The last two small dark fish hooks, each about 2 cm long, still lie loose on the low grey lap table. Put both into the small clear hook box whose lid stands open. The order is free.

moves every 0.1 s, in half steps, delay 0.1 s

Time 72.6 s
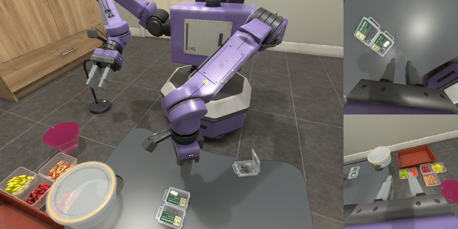C538 R434577387468557424408501539040e424514501 L507610329500600500477500597030e562535389

R498498501501500502500
hold
R500500500
L500500500500500500510
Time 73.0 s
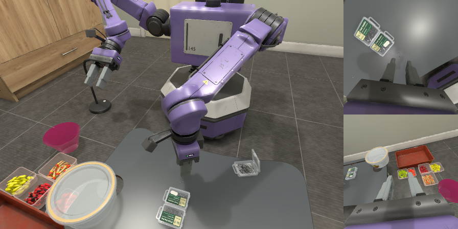C538 R433577387467557425408500540040e422517502 L507610329500600500477500597030e562535389

L496516500
L490536498
L488552498
L490552498
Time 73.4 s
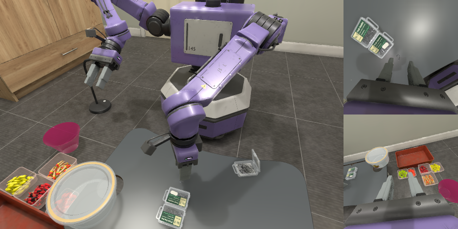C538 R433577387467557425408500540040e422516502 L506614329500600500477500597040e561538389

L493542499
L497530499
L500522500
L500518500
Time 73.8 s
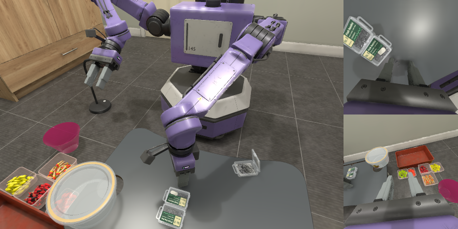C538 R433577387467557425408500540040e422516502 L505621329500600500477500597040e559545389

hold
L500508500
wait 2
L498508501500500500497
L498510501
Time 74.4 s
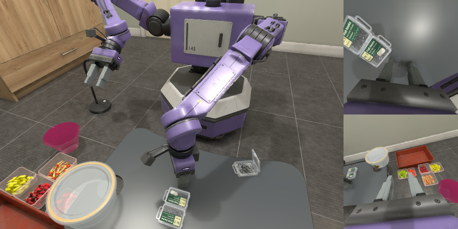C538 R433577387467557425408500540040e422516502 L505622329500600500477500597040e559545389

L500510500500500500497
hold
L500510500500500500497
hold
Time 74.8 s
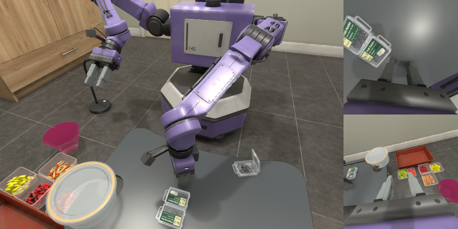C538 R433577387467557425408500540040e422516502 L505622329500600500477500597035e559546389

L500510500500500500497
hold
L500510500500500500497
hold
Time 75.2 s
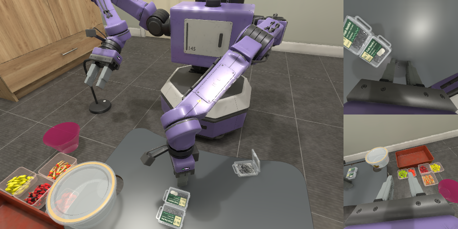C538 R433577387467557425408500540040e422516502 L505622329500600500477500597030e559546389

L500510500500500500497
hold
L500510500500500500497
hold
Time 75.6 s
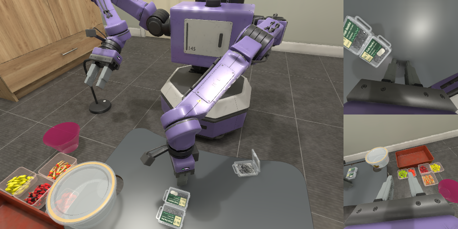C538 R433577387467557425408500540040e422516502 L505622329500600500477500597022e559546389

L500510500500500500497
hold
L500510500500500500497
hold
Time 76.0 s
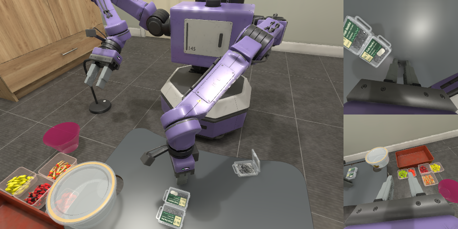C538 R433577387467557425408500540040e422516502 L505622329500600500477500597019e559546389

L500510500500500500497
hold
L501510502500500500497
hold
